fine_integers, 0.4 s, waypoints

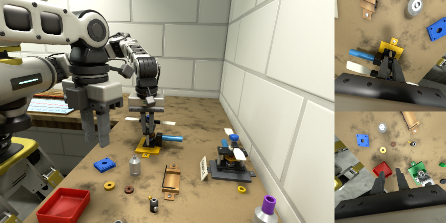R 391 -188 1022, 0 0 -100, 91 -41 0, 29. L 460 53 939, 0 10 -100, -100 -5 -1, 12. Base. Camera 553 -536 1210, -5 94 -33, 100 6 3
39113,-18840,102217,-26358,-17038,-33,2943,45987,5296,93884,-22191,21166,986,1237,0,0,0

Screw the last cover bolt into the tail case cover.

39116,-18847,102227,-26356,-17037,-43,2943,45991,5285,93879,-24124,18857,869,1237,1,-2,0
